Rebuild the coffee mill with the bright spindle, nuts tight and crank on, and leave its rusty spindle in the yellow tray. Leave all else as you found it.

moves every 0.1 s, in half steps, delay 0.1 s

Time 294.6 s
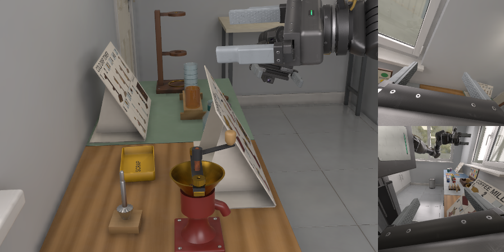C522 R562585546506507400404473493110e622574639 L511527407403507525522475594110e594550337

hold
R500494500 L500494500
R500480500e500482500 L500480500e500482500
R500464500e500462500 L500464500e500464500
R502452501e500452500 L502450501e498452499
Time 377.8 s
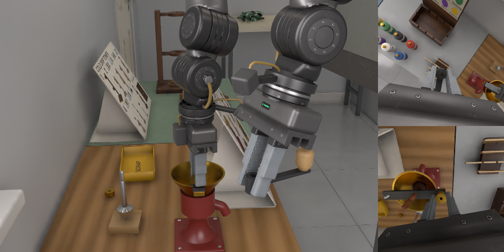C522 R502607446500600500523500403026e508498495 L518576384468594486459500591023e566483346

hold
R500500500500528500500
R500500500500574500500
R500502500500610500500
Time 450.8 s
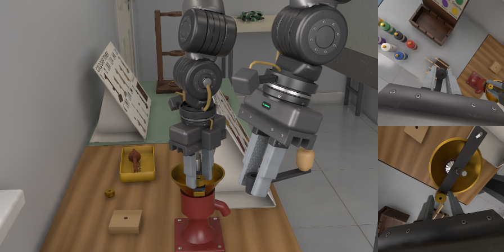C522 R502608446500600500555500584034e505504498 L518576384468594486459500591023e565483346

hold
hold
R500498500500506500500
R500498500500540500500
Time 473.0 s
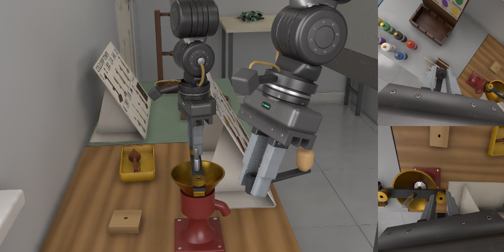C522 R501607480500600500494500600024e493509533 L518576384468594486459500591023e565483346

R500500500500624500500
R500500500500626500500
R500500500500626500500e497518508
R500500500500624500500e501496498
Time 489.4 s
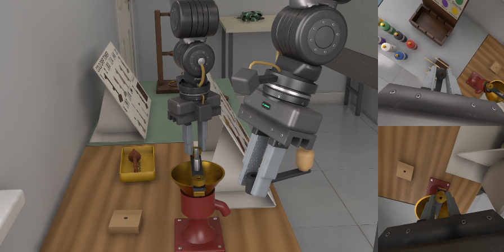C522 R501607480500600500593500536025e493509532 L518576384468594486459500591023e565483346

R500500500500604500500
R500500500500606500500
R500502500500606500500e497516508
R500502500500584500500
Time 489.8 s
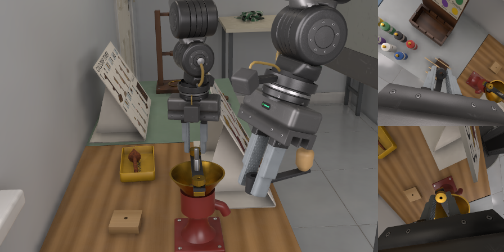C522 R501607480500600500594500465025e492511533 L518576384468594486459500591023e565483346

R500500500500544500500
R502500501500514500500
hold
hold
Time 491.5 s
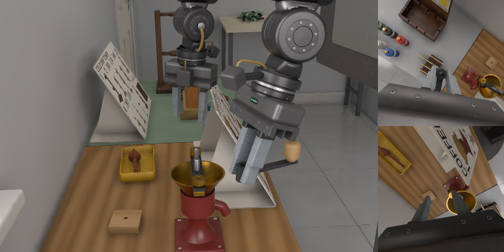C522 R496589497490600499595509469050e496493555 L515580403468594487462500593023e546482366

R464466618507454519500 L478524632502508497500e426506624
R467464613508454520504 L483524629502508497500e437512622
R469464610511456519500 L482522630503508499500e447518621
R470468605510460517500 L481524632503508499500e457522621
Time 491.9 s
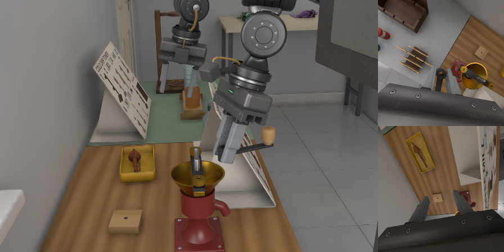C522 R488582521477597498597523502058e505490580 L511585431470595489467500595023e532485392

R474474584508468513500 L479524628501508498500
R482482558506478509500 L481522620501508498500
R491492528506488506500 L486516592
L490512561503504499500
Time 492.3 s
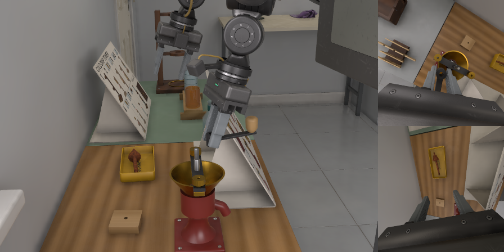C522 R484577537469595497592530523058e512491594 L507590457470595491472500596023e527490414

R501498496 L495506528
hold
L500498500
hold
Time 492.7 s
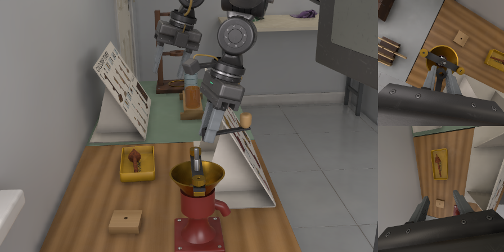C522 R484577537469595498592531524058e512491594 L506591462470595493474499596023e526491417

hold
L488506499
L476512500499502502500
L473514501
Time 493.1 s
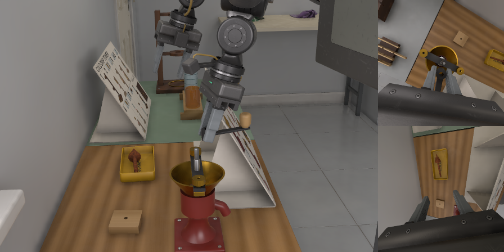C522 R484577537469595498592531524058e512491594 L504592462470595492474500596023e526493417

L476512503
L484512502
L496512499
L501514498
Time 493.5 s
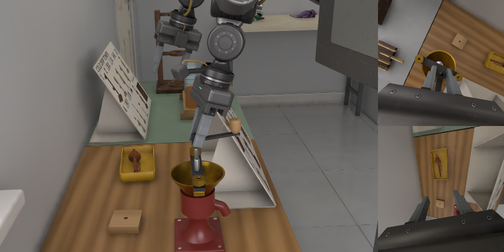C522 R484577537469595498592531524058e512491594 L500595463470595492474500597023e525495418

L501514498
L500514500
L500512500
hold
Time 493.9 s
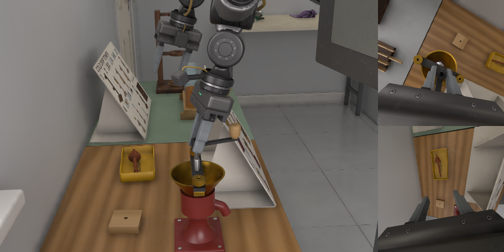C522 R484577537469595498592531524058e512491594 L500598463469595492474500597023e524498418

hold
hold
L500508500
L500516500
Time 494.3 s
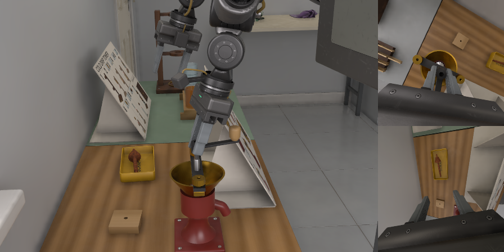C522 R484577537469595498592531524058e512491594 L500599463469595492474500597023e524498418

L502520501
L500518500500500500523
L500512500
hold
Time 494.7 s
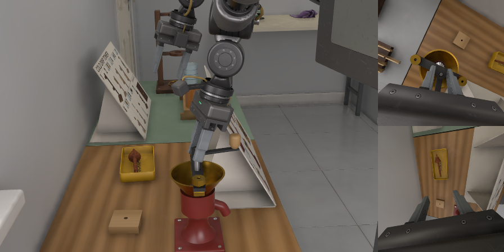C522 R484577537469595498592531524058e512491594 L500602463469595492474500597042e524501419

hold
L503496499e502490504
L500480500
L500460500500500500507
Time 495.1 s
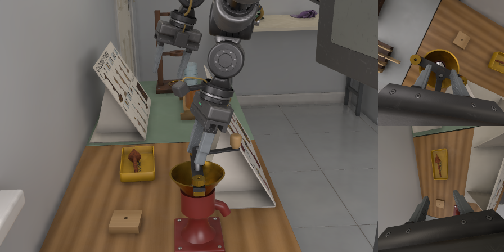C522 R484577537469595498592531524058e512491594 L500601463469595492475500597046e524499419

L500438500
L504426501500500500512
L511416502
L518416502
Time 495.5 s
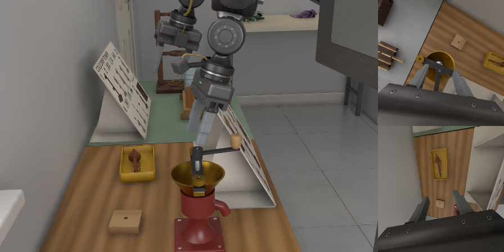C522 R484577537469595498592531524058e512491594 L501587463469595492474499597058e527489417

L519428503
L515450503
L508476503
hold
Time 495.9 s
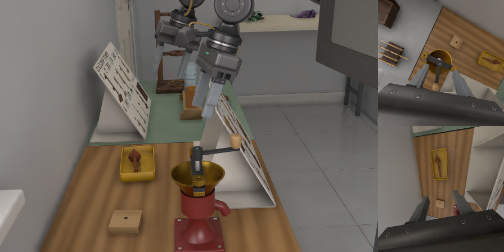C522 R484577537469595498592531524058e512491594 L504576464469595492474499597058e530481416

hold
hold
hold
hold
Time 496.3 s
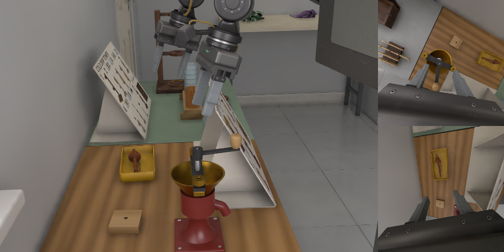C522 R484577537469595498592531524058e512491594 L504576464469595492474500597058e530481416

hold
hold
hold
hold
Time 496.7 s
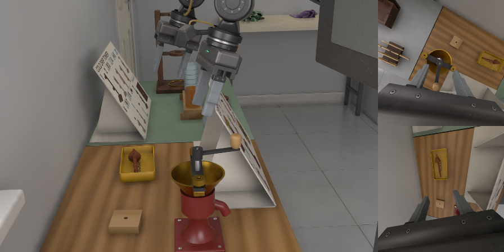C522 R484577537469595498592531524058e512491594 L504576464469595492474500597058e530481416

hold
hold
hold
hold
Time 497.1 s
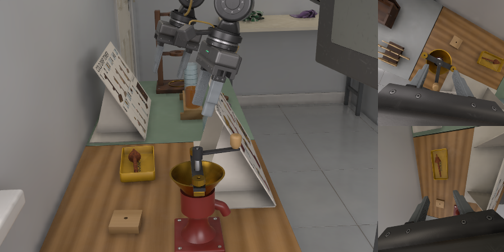C522 R484577537469595498592531524058e512491594 L504576464469595492474500597058e530481416

done
